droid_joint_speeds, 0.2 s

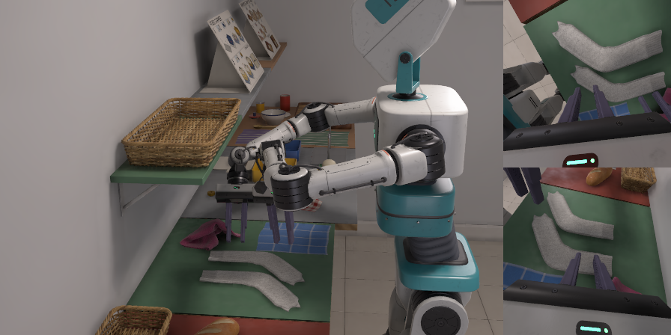R joints 75 31 -97 67 -55 55 -76, 543 -65 61, -5 64 -76, 100 7 0, 30. L joints 82 24 -90 103 89 -86 -24, 387 42 117, -11 -7 -99, 97 -22 -9, 30. Torso joints 401. Base. Camera 223 1676 892, 14 -93 -33, -99 -14 -2

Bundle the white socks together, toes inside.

[-0.08, -0.42, 0.12, -0.85, 0.15, 0.30, -0.35, 0.76, -0.15, 0.12, -0.20, 0.03, -0.08, 0.27, -1.56, 0.76, -0.003, 0.000, 0.000, 0.00]
